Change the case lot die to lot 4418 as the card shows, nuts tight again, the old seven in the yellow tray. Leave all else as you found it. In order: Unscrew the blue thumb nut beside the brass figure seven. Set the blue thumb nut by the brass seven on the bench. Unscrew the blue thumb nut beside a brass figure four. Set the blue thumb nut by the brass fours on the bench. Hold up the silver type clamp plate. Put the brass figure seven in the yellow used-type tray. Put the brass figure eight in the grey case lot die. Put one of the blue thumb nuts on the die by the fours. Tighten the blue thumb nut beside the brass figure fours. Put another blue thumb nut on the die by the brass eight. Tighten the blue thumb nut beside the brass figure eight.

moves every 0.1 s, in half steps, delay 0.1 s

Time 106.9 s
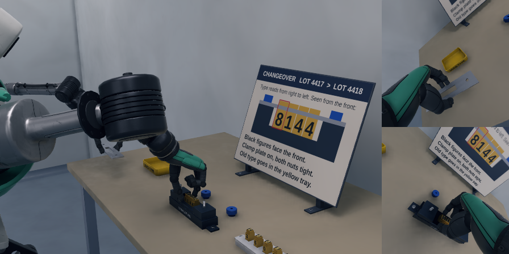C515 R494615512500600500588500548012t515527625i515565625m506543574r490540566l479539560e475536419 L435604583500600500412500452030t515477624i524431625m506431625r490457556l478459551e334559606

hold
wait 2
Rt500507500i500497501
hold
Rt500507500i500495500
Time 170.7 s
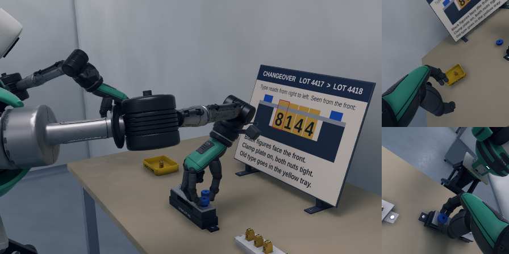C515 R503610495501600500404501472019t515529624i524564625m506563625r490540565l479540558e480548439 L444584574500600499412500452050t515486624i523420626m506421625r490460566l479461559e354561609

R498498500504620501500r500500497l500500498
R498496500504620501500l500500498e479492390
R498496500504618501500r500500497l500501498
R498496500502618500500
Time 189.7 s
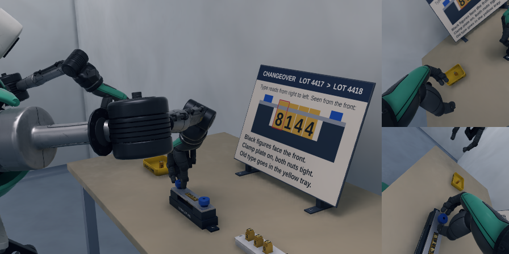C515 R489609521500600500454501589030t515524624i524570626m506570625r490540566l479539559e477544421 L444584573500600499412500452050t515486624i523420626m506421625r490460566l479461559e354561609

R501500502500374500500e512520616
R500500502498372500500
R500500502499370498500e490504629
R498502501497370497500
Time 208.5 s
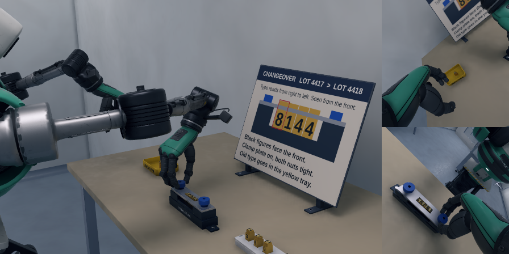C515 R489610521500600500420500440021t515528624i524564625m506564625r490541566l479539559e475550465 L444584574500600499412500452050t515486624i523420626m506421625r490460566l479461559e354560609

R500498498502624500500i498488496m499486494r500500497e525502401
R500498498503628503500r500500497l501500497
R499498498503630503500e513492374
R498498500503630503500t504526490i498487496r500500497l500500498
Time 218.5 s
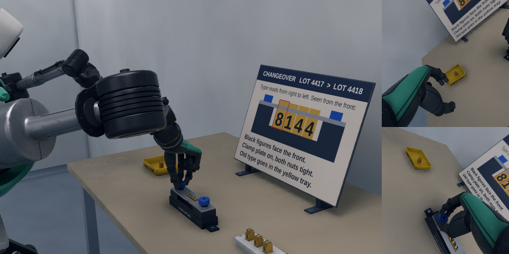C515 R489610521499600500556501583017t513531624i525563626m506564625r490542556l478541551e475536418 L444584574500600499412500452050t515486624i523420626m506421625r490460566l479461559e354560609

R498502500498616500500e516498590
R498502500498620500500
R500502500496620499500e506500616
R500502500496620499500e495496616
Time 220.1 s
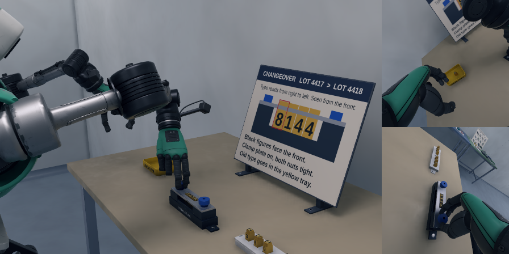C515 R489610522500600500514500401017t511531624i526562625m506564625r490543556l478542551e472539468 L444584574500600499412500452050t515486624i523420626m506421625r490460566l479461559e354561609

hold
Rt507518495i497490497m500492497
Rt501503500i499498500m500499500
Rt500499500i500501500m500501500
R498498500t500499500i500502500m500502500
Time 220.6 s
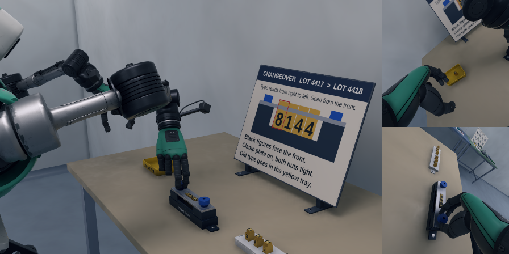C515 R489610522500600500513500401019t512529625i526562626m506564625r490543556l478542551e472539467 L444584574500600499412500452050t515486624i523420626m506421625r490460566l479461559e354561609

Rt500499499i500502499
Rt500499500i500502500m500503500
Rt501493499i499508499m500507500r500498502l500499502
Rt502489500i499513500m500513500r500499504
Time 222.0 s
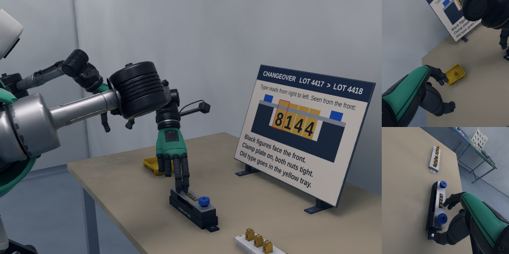C515 R488610522500600500514500401070t515504624i524589625m506589625r490540566l478539559e472539468 L444584574500600499412500452050t515486624i523420626m506421625r490460566l479461559e354561609

R498480500e491472502
R498470500e491470502
R499462498500494500500e495468495
R499444494500476500500
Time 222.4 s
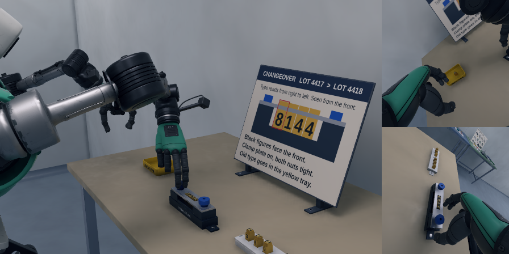C515 R488605522500600500514500401070t515504624i524589625m506589625r490540566l478539559e471535468 L444584574500600499412500452050t515486624i523420626m506421625r490460566l479461559e354561609

R499426479500452500500e494436455
R496418446500424500500e497420409
R494420412500406500500e500424358
R492434387498398500500e498448323
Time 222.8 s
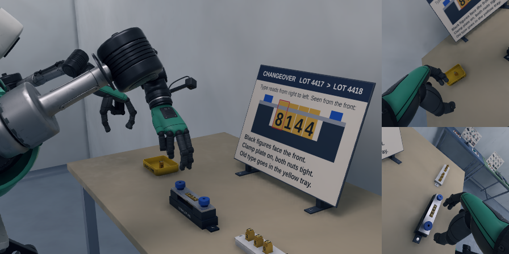C515 R488591515500600500551500414070t515504624i524589625m506589625r490540566l478539559e470523459 L444585574500600499412500452050t515486624i523420626m506421625r490460566l479461559e354561609

R492448387498406500500e488474316
R491464406498422500500e481498337 L500500498502500500500
R494474431498442500500 L500500500
R496482454498460500500
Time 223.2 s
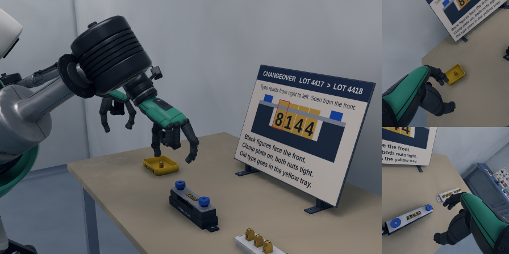C515 R487581494500600501591500458070t515504624i524589625m506589625r490540566l478539559e468516424 L444584573500600500412500452050t515486624i523420626m506421625r490460566l479461559e354561609

R496490472498476500500
hold
hold
R500500500500500502500
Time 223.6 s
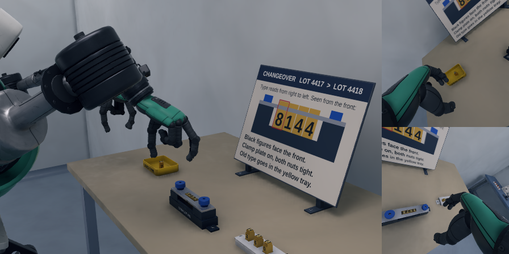C515 R486579489501600500596499472070t515504624i524589625m506589625r490540566l478539559e465519411 L444584573500600500412500452050t515486624i523420626m506421625r490460566l479461559e354561609

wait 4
R500500500
hold
hold
R500500498
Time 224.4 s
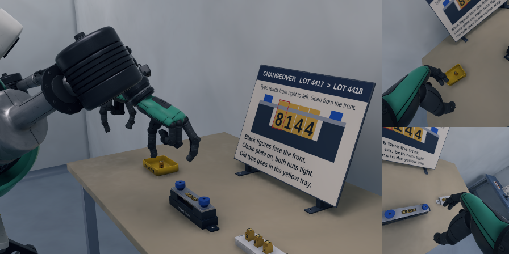C515 R487579489500600500596500472070t515504624i524589625m506589625r490540566l478539559e465520411 L444584574500600500412500452050t515486624i523420626m506421625r490460566l479461559e355561609

hold
R500500500
hold
hold
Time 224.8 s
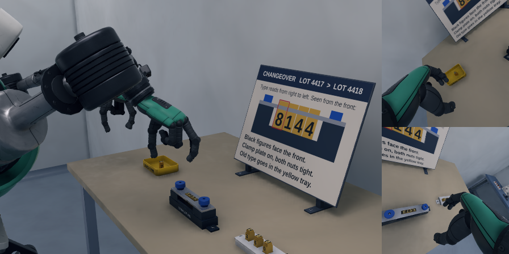C515 R487579489500600500596500472070t515504624i524589625m506589625r490540566l478539559e465520411 L444584573500600500412500452050t515486624i523420626m506421625r490460566l479461559e355561609

hold
hold
hold
hold
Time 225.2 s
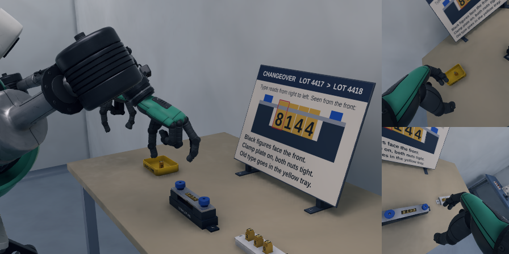C515 R487579489500600500596500472070t515504624i524589625m506589625r490540566l478539559e465520411 L444584574500600500412500452050t515486624i523420626m506421625r490460566l479461559e355561609

hold
hold
hold
hold
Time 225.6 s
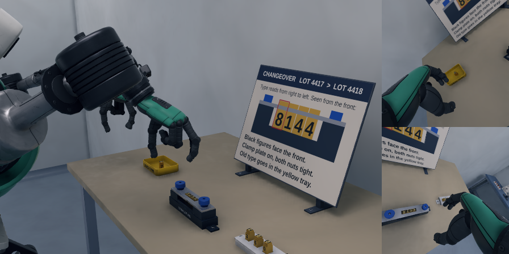C515 R487579489500600500596500472070t515504624i524589625m506589625r490540566l478539559e465520411 L444584574500600500412500452050t515486624i523420626m506421625r490460566l479461559e355561609

done
